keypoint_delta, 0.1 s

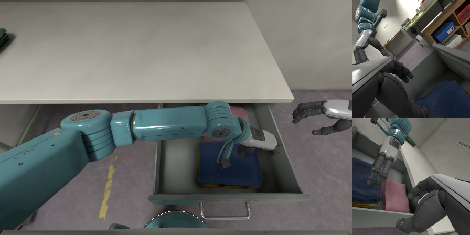R 383 415 240, -20 97 13, -82 -24 52, 50, tips 15 15 125, 21 79 125, 4 80 125. L 244 480 179, 24 97 0, -97 24 1, 70, tips 15 -5 124, 21 -89 125, 4 -89 125. Base. Head 0 57. Camera 1254, 0 84 54, 100 0 0

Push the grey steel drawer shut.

R500500500504500498496498502t500500500i500500500m500500500 L481475501493500498502500511t500503500i500498500m500498500 B500500500
